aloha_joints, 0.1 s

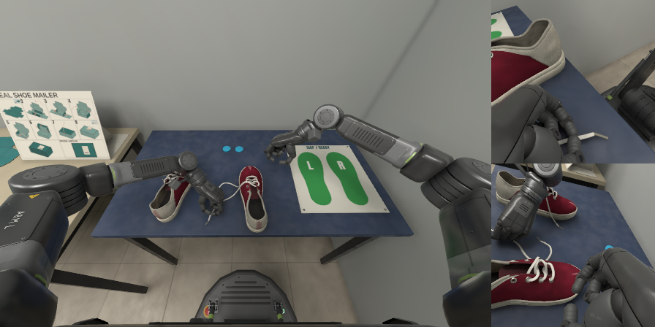R joints 77 43 -76 88 105 -62 -19, 491 -113 154, -25 13 -96, 47 88 -1, 6, tips 18 32 106, 18 62 108, 6 44 74, -10 41 66, -21 39 59. L joints 74 38 -101 83 124 -67 -62, 359 127 6, -43 9 -90, 19 98 1, 0, tips 18 -38 107, 19 -51 108, 7 -44 66, -10 -41 58, -21 -41 53. Torso joints 276. Base. Head 0 46. Camera 100 0 603, 66 0 -76, 0 -100 0
[1.293, 0.657, -1.761, 1.449, 2.171, -1.175, -1.082, 0.00, 0.018, -0.038, 0.107, 0.019, -0.051, 0.108, 0.007, -0.044, 0.066, -0.010, -0.041, 0.058, -0.021, -0.041, 0.053, 1.349, 0.750, -1.333, 1.541, 1.840, -1.088, -0.332, 0.06, 0.018, 0.032, 0.106, 0.018, 0.062, 0.108, 0.006, 0.044, 0.074, -0.010, 0.041, 0.066, -0.021, 0.039, 0.059, 0.276, 0.000, 0.000, 0.000, -0.001, 0.800]

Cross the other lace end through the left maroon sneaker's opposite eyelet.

[1.349, 0.721, -1.771, 1.557, 2.163, -1.096, -0.945, 0.00, 0.018, -0.041, 0.106, 0.020, -0.048, 0.106, 0.006, -0.044, 0.066, -0.010, -0.041, 0.058, -0.021, -0.041, 0.054, 1.346, 0.747, -1.324, 1.525, 1.862, -1.099, -0.337, 0.06, 0.018, 0.032, 0.107, 0.018, 0.062, 0.108, 0.007, 0.044, 0.073, -0.010, 0.040, 0.066, -0.021, 0.039, 0.059, 0.275, 0.000, 0.000, 0.000, -0.001, 0.800]
